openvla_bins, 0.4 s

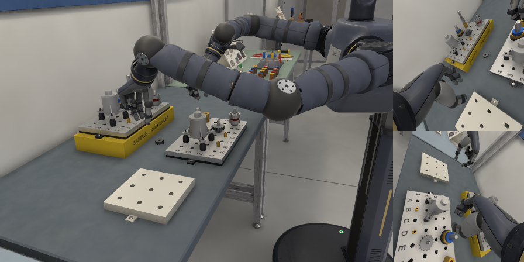R 19 -128 1099, -1 90 43, -82 24 -52, 23, tips 15 30 123, 24 68 125, 6 68 125, -10 40 65, -21 39 59. L -150 -38 884, 4 92 40, 61 29 -74, 31, tips 15 -23 124, 24 -69 125, 6 -70 125, -10 -40 66, -22 -39 59. Base. Camera 504, -4 -92 -40

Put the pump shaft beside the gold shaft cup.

149 101 195 126 136 130 84 128 128 128 128 128 128 128 128 128 128 128 129 128 128 128 128 128 128 128 128 128 83 128 128 128 128 128 128 128 128 128 128 128 128 128 128 128 128 128 128
